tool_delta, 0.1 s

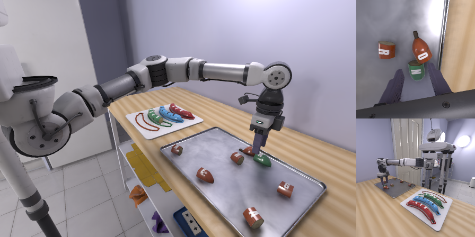R 254 317 448, -1 100 0, 68 1 73, 44. Base. Camera 379, -1 43 90, 100 2 0

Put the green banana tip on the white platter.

R491501501499500501500 B500500500
